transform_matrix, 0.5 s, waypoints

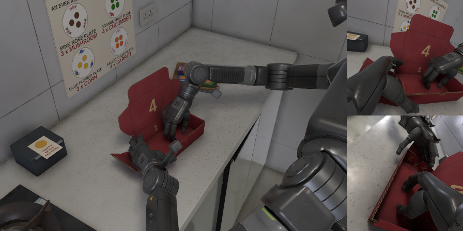R 495 -41 17, 0 -1 -100, 13 99 -1, 38, tips 15 18 124, 24 71 124, 7 71 124, -10 41 63, -22 39 57. L 489 86 54, 19 -82 -55, -97 -8 -22, 96, tips 15 17 120, 21 -111 121, 7 -114 122, -14 -114 118, -27 -105 101. Base. Camera 14 676 777, 45 -65 -62, -82 -57 0
right matrix: -0.991 0.131 0.003 0.495 0.131 0.991 -0.011 -0.041 -0.004 -0.011 -1.000 0.017; gripper: 0.038; thumb: 0.015 0.018 0.124; index: 0.024 0.071 0.124; middle: 0.007 0.071 0.124; ring: -0.010 0.041 0.063; little: -0.022 0.039 0.057
left matrix: -0.141 -0.971 0.191 0.489 -0.574 -0.077 -0.815 0.086 0.807 -0.224 -0.546 0.054; gripper: 0.096; thumb: 0.015 0.017 0.120; index: 0.021 -0.111 0.121; middle: 0.007 -0.114 0.122; ring: -0.014 -0.114 0.118; little: -0.027 -0.105 0.101
base: 0.000 0.000 0.000

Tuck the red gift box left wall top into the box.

right matrix: -0.991 0.132 -0.005 0.494 0.132 0.991 -0.021 -0.044 0.002 -0.021 -1.000 0.001; gripper: 0.039; thumb: 0.015 0.021 0.124; index: 0.024 0.073 0.125; middle: 0.007 0.074 0.125; ring: -0.010 0.041 0.065; little: -0.021 0.040 0.058
left matrix: -0.127 -0.987 0.101 0.489 -0.683 0.013 -0.731 0.117 0.719 -0.162 -0.675 0.105; index: 0.021 -0.110 0.121; middle: 0.003 -0.111 0.122; ring: -0.012 -0.111 0.119; little: -0.028 -0.109 0.099
